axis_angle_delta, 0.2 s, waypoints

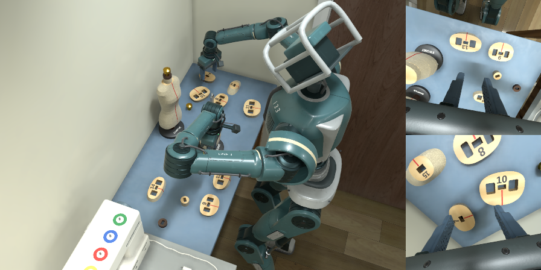R 524 -450 94, 6 -3 -100, 41 91 0, 72. L 326 75 236, 0 0 -100, 0 100 0, 33. Base. Camera 14 1032 1567, 21 -59 -78, -94 -34 0

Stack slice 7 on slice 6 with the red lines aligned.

right position: 1.9 -4.2 -1.6; rotation: -0.27 -0.59 0.76 9.8
left position: 0.0 0.0 0.0
base: 0.0 0.0 0.0
